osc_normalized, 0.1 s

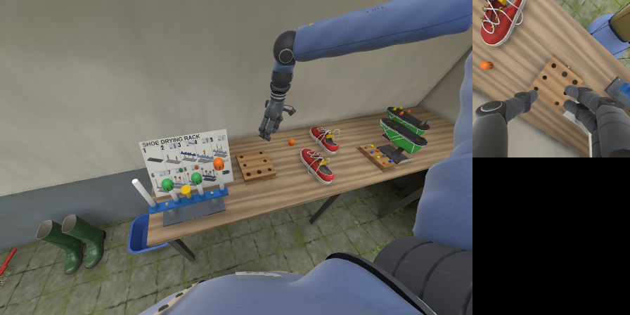R 707 -287 273, -2 1 -100, -64 77 2, 48, tips 0 -36 177, 15 34 178, -15 35 178. Base. Head -10 47. Camera 135 -20 764, 66 -11 -74, -17 -99 0

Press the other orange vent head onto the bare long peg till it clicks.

[0.074, -0.110, -0.069, 0.000, 0.000, 0.000, 0.37, 0.000, 0.000, 0.000, 0.000, 0.000, 0.000, 0.000, 0.000, 0.000, 0.000, 0.000, 0.000, 0.000, 0.000]
